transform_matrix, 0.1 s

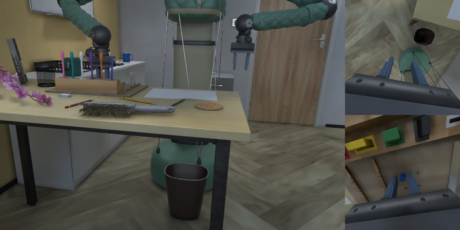R 624 -336 770, 0 0 -100, 1 -100 0, 26. L 383 291 842, 0 0 -100, 0 -100 0, 46. Base. Camera 1739 190 958, -95 -17 -27, -18 98 2
right matrix: 1.000 0.008 0.004 0.624 0.008 -1.000 0.005 -0.336 0.004 -0.005 -1.000 0.770; gripper: 0.026
left matrix: 1.000 0.001 -0.003 0.383 0.001 -1.000 -0.004 0.291 -0.003 0.004 -1.000 0.842; gripper: 0.046
base: 0.000 0.000 0.000

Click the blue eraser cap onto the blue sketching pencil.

right matrix: 1.000 0.007 0.005 0.624 0.007 -1.000 0.004 -0.336 0.005 -0.004 -1.000 0.769; gripper: 0.000
left matrix: 1.000 0.001 -0.003 0.383 0.001 -1.000 -0.003 0.291 -0.003 0.003 -1.000 0.842
base: 0.000 0.000 0.001
